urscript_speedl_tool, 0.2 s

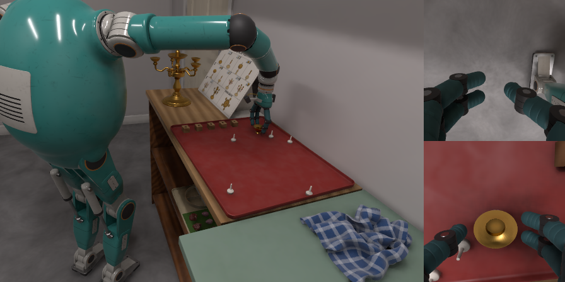R 233 455 1003, 1 100 1, -32 -1 95, 59, tips 0 -39 146, 12 37 147, -12 37 147. L -698 886 1194, 0 100 1, 90 0 -43, 20, tips 0 19 146, 12 -18 147, -12 -18 147. Base. Camera 1314, 4 48 88, 100 -8 0

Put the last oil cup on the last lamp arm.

speedl(in_tool([0.000, 0.000, 0.000, 0.00, 0.00, 0.00]), a=5) # right
rq_move(139) # right
set_thumb([0.000, 0.011, 0.000]) # right
set_index([0.000, -0.010, 0.000]) # right
set_middle([0.000, -0.009, 0.000]) # right
speedl(in_tool([0.000, 0.000, 0.000, 0.00, 0.00, 0.00]), a=5) # left
rq_move(214) # left
set_thumb([0.000, 0.000, 0.000]) # left
set_index([0.000, 0.000, 0.000]) # left
set_middle([0.000, 0.000, 0.000]) # left
set_base([0.000, 0.000, 0.00])
